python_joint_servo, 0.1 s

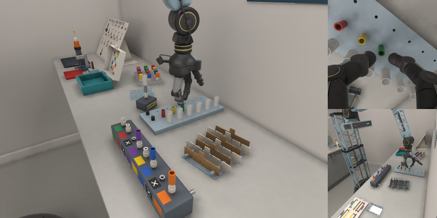R joints -5 77 -5 82 17 20 -48, 773 21 78, 3 2 -100, 81 59 4, 20, tips 0 -23 176, 30 125 156, 0 21 178, -30 125 157. Torso joints 857. Base. Camera 405 -584 434, 37 78 -50, 90 -44 -2
arm.servo_j([-0.083, 1.345, -0.086, 1.425, 0.289, 0.352, -0.834])
arm.gripper.move(0.020)
arm.move_thumb(0.000, -0.023, 0.176)
arm.move_index(0.030, 0.125, 0.156)
arm.move_middle(0.000, 0.021, 0.178)
arm.move_ring(-0.030, 0.125, 0.157)
torso.move(0.857)
base.move(0.000, 0.000, 0.000)

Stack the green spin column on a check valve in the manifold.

arm.servo_j([-0.080, 1.376, -0.082, 1.400, 0.287, 0.344, -0.832])
arm.gripper.move(0.021)
arm.move_index(0.030, 0.126, 0.156)
arm.move_middle(0.000, 0.020, 0.178)
arm.move_ring(-0.030, 0.124, 0.157)
